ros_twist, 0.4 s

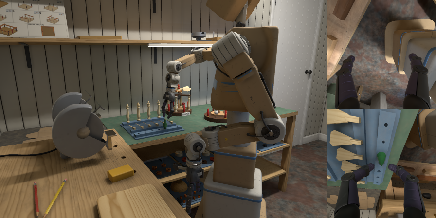R 441 -196 889, 12 18 -98, -82 57 0, 33, tips 0 -25 146, 0 24 146. L 130 290 705, 0 0 -100, 0 -100 0, 126, tips 0 75 146, 0 -74 147. Base. Camera -61 1033 1263, 38 -89 -24, -92 -39 -1

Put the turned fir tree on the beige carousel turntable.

right_twist: {linear: {x: 0.010, y: 0.011, z: -0.074}, angular: {x: -0.02, y: 0.00, z: 0.00}}
right_gripper: {position: 0.027}
right_thumb: {thumb_x: 0.000, thumb_y: -0.005, thumb_z: 0.004}
right_index: {index_x: 0.000, index_y: 0.011, index_z: 0.005}
left_twist: {linear: {x: 0.000, y: 0.000, z: 0.000}, angular: {x: 0.00, y: 0.00, z: 0.00}}
left_gripper: {position: 0.126}
left_thumb: {thumb_x: 0.000, thumb_y: 0.000, thumb_z: 0.000}
left_index: {index_x: 0.000, index_y: 0.000, index_z: 0.000}
cmd_vel: {linear: {x: 0.000, y: 0.000}, angular: {z: 0.000}}
